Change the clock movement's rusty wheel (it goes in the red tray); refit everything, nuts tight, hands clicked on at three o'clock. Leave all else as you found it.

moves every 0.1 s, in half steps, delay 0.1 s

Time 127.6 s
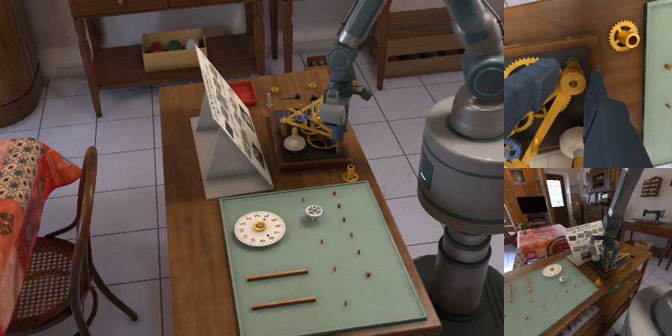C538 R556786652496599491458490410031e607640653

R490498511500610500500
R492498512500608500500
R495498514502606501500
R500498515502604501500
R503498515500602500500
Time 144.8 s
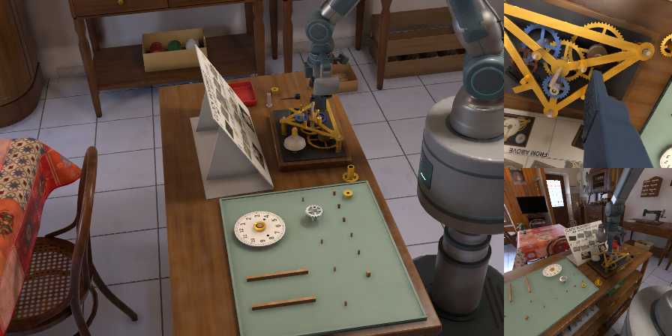C538 R546773673501600500509500400085e609639658

R502498498500500502500
hold
hold
R500514500
R500532500
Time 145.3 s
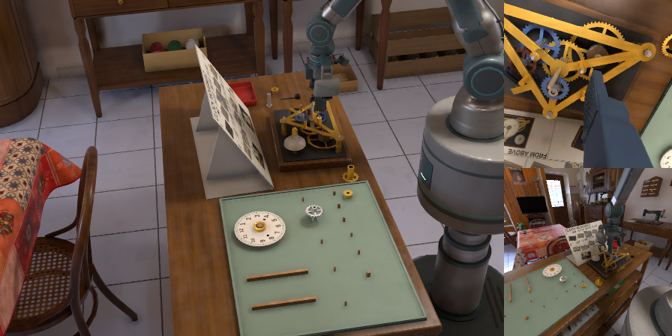C538 R546774673500600500509500400085e609640658

R500544500
R502544498
R502540498
R502532500
R502518502
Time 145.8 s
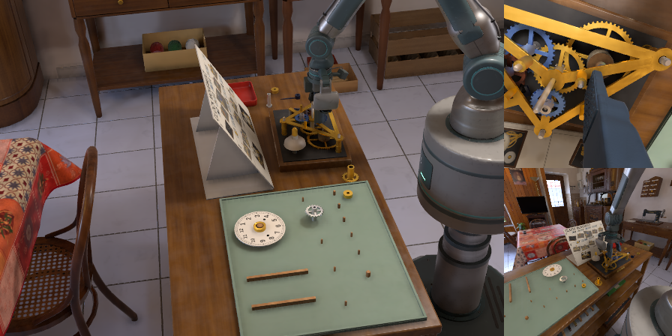C538 R545786673500600500509500400085e600645660

R502504504
R502498502
hold
R502498500500500500460
R502498500500500500460
